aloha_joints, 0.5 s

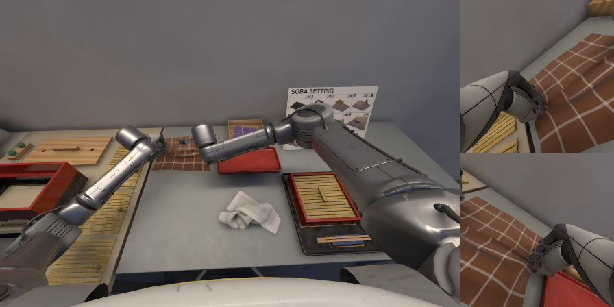R joints 75 20 -95 92 34 -74 109, 656 84 865, 3 3 -100, 100 -7 2, 0, tips 17 43 134, 25 56 136, 6 55 135, -11 51 131. L joints 24 41 -30 103 26 -70 38, 665 308 842, 0 0 -100, -100 5 0, 0, tips 18 -46 133, 25 -59 135, 7 -58 134, -11 -55 132. Torso joints 759. Base. Head -3 50. Camera 133 -2 1453, 64 -3 -77, -5 -100 0
[0.416, 0.718, -0.529, 1.795, 0.452, -1.217, 0.668, 0.00, 0.018, -0.046, 0.133, 0.025, -0.059, 0.135, 0.007, -0.058, 0.134, -0.011, -0.055, 0.132, 1.306, 0.348, -1.655, 1.607, 0.591, -1.295, 1.901, 0.00, 0.017, 0.043, 0.134, 0.025, 0.056, 0.136, 0.006, 0.055, 0.135, -0.011, 0.051, 0.131, 0.759, 0.000, 0.000, 0.000, -0.051, 0.873]

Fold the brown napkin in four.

[0.429, 0.734, -0.511, 1.845, 0.471, -1.275, 0.684, 0.00, 0.018, -0.054, 0.131, 0.024, -0.053, 0.133, 0.007, -0.056, 0.133, -0.011, -0.055, 0.132, 1.331, 0.361, -1.634, 1.623, 0.637, -1.296, 1.854, 0.00, 0.018, 0.056, 0.130, 0.023, 0.047, 0.133, 0.006, 0.052, 0.133, -0.011, 0.051, 0.131, 0.759, 0.000, 0.000, 0.000, -0.050, 0.873]
